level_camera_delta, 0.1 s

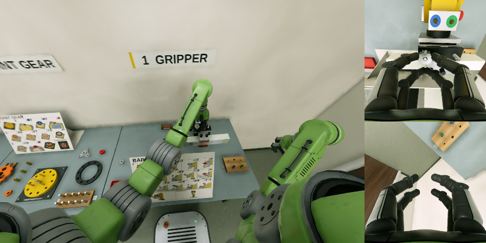R 488 548 285, 24 94 24, -71 0 71, 24, tips 19 -20 147, 18 20 147, -18 20 147, -18 -20 146. L 86 550 427, 0 100 -4, 100 0 9, 21, tips 19 18 145, 18 -19 145, -18 -4 146, -18 5 146. Base. Camera 1612, 0 76 65, 100 0 0

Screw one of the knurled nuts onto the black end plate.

R500500500500500500501t500500500i500501500m500499500r500501500 L500500500500500500487t500497499i500507498m500506497r500493497 B500500500
